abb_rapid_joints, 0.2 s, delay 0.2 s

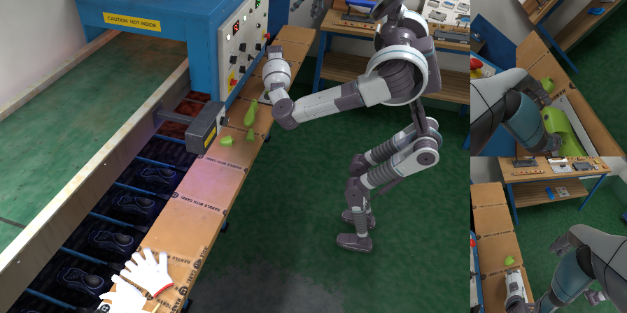R joints 165 52 -110 120 -62 110 22, 551 -250 490, 42 13 -90, -62 -68 -39, 119, tips 21 -14 152, 30 130 154, 6 130 155. L joints 85 8 -68 89 62 -65 -25, 675 -267 72, 16 -1 -99, 1 100 -1, 62, tips 21 -16 153, 30 -99 155, 5 -99 155. Torso joints 437. Base. Camera 198 1692 1274, 26 -69 -67, -94 -35 0
T_ROB_R: MoveAbsJ [165.3,51.9,-109.8,120.3,-62.1,109.6,21.7], vmax, fine, tool0;
T_ROB_R: g_MoveTo 119.0;
T_ROB_R: Set_thumb [21.3,-13.6,151.9];
T_ROB_R: Set_index [29.9,129.6,153.6];
T_ROB_R: Set_middle [5.8,130.3,154.5];
T_ROB_L: MoveAbsJ [84.7,8.4,-68.1,88.5,62.5,-65.0,-24.5], vmax, fine, tool0;
T_ROB_L: g_MoveTo 62.0;
T_ROB_L: Set_thumb [21.1,-16.3,153.3];
T_ROB_L: Set_index [30.2,-98.8,154.7];
T_ROB_L: Set_middle [5.4,-98.6,155.0];
Set_torso [437.0];
Set_base [0.0,0.0,0.0];

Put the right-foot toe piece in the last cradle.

T_ROB_R: MoveAbsJ [165.3,51.8,-109.8,120.3,-62.0,109.6,21.7], vmax, fine, tool0;
T_ROB_R: Set_thumb [21.2,-13.5,151.9];
T_ROB_R: Set_middle [5.7,130.2,154.5];
T_ROB_L: MoveAbsJ [85.5,14.7,-64.9,95.1,64.8,-66.3,-22.8], vmax, fine, tool0;
T_ROB_L: g_MoveTo 75.1;
T_ROB_L: Set_thumb [21.1,-10.2,153.3];
T_ROB_L: Set_index [30.2,-105.5,154.6];
T_ROB_L: Set_middle [5.4,-106.6,155.0];
Set_base [0.0,0.1,0.0];
